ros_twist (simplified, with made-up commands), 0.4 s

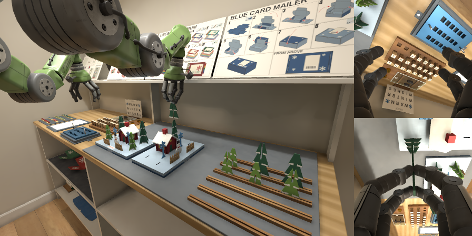R 591 30 227, 0 21 -98, -100 0 0, 0, tips 18 -5 146, 18 7 146, -18 5 145, -18 -4 146. L 412 466 235, 16 13 -98, -53 85 2, 85, tips 18 50 147, 18 -51 146, -18 -51 146, -18 51 146. Base. Camera 36 -446 348, 75 61 -27, 62 -78 -5

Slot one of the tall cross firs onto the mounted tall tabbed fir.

right_twist: {linear: {x: 0.001, y: -0.003, z: -0.025}, angular: {x: 0.01, y: 0.03, z: -0.02}}
right_gripper: {position: 0.000}
right_thumb: {thumb_x: 0.000, thumb_y: 0.000, thumb_z: 0.000}
right_index: {index_x: 0.000, index_y: 0.000, index_z: 0.000}
right_middle: {middle_x: 0.000, middle_y: 0.000, middle_z: 0.000}
right_ring: {ring_x: 0.000, ring_y: 0.000, ring_z: 0.000}
left_twist: {linear: {x: 0.000, y: 0.000, z: 0.000}, angular: {x: 0.00, y: 0.00, z: 0.00}}
left_gripper: {position: 0.085}
left_thumb: {thumb_x: 0.000, thumb_y: 0.000, thumb_z: 0.000}
left_index: {index_x: 0.000, index_y: 0.000, index_z: 0.000}
left_middle: {middle_x: 0.000, middle_y: 0.000, middle_z: 0.000}
left_ring: {ring_x: 0.000, ring_y: 0.000, ring_z: 0.000}
cmd_vel: {linear: {x: 0.000, y: 0.000}, angular: {z: 0.000}}
